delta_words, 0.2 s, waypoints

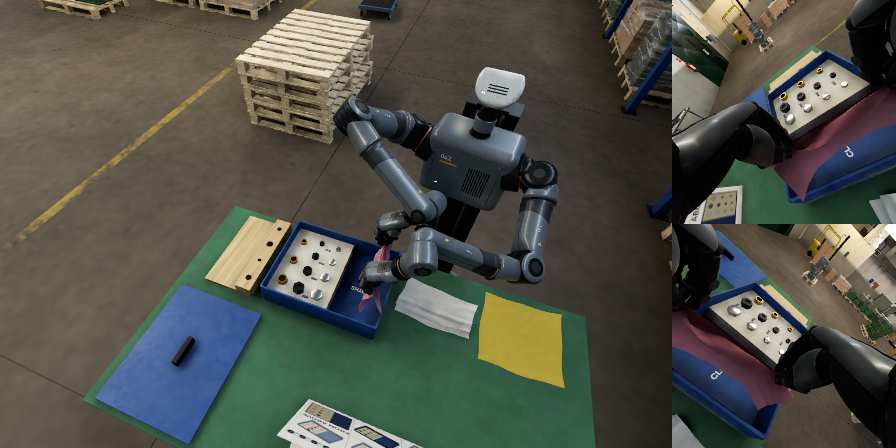R 194 942 739, 0 100 0, -96 0 27, 0, tips 17 43 124, 25 58 124, 6 53 126, -13 49 121. L 147 942 576, 0 100 0, 96 0 -27, 0, tips 17 -47 123, 25 -61 124, 6 -61 124, -13 -57 121. Base. Camera 1985, 2 76 65, 100 -3 0

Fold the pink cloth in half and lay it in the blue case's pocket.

R right 22 up 12 near 8 tipaway 0 open 1t501511496i499496499m500494497r500500500 L right 22 up 12 near 8 tipaway 0t501493497i500503499m500503499r500499500 B500500500
